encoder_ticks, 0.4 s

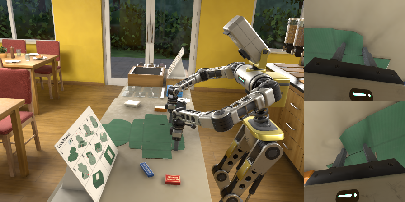R joints 63 51 -83 89 76 -71 47, 468 -268 15, 4 8 -100, 16 98 9, 51. L joints 68 28 -90 85 75 -74 44, 462 96 15, -1 -9 -100, 23 97 -9, 51. Torso joints 417. Base. Camera 639 1403 762, -2 -94 -34, -100 1 3
2764,2632,1103,3056,2910,1242,2584,51,2822,2368,1023,3013,2899,1208,2553,51,417,0,0,2048

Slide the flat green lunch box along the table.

2711,2707,1092,3276,2852,1257,2714,50,2786,2474,1016,3203,2859,1218,2658,50,417,0,0,2048
